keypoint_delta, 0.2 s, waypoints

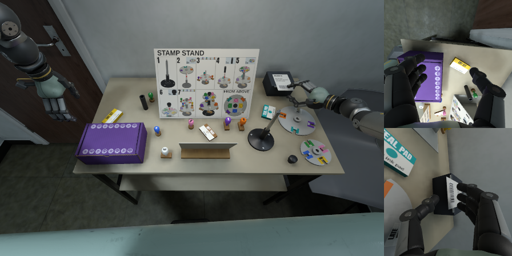R 465 584 595, -56 36 74, 1 -90 44, 36, tips 0 -28 145, 23 26 147, 0 26 147, -23 26 147. L -445 493 427, -1 100 3, -2 -3 100, 90, tips 0 55 146, 23 -53 147, 0 -53 147, -23 -53 147. Base. Head -3 56. Camera 669, 0 83 56, 100 0 0

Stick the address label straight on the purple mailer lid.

R490501511499505499499497503t500500500i500500500m500500500r500500500 L500500500500500505500500496t500500500i500500500m500500500r500500500 B500500500
